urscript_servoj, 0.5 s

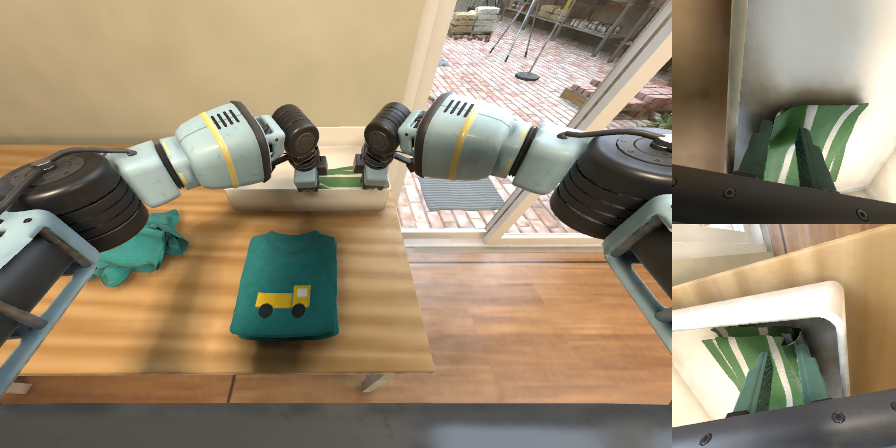R joints 122 16 -101 68 81 -65 -35, 687 -79 848, 35 9 -93, -94 0 -35, 25. L joints 116 14 -90 67 73 -71 -36, 681 57 846, 34 -10 -94, 94 -1 34, 26. Torso joints 353. Base. Head 0 50. Camera 210 0 1249, 64 0 -77, 0 -100 0
servoj([2.1374, 0.2839, -1.7556, 1.1920, 1.4210, -1.1276, -0.6125]) # right
rq_move(196) # right
servoj([2.0318, 0.2476, -1.5745, 1.1736, 1.2818, -1.2374, -0.6284]) # left
rq_move(195) # left
set_torso([0.353])
set_base([0.000, 0.000, 0.0000])
set_head([0.0004, 0.8712])

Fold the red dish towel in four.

servoj([2.2343, 0.3511, -1.7378, 1.3376, 1.4606, -1.2059, -0.5543]) # right
servoj([2.1046, 0.3126, -1.5323, 1.3204, 1.3137, -1.3398, -0.5681]) # left
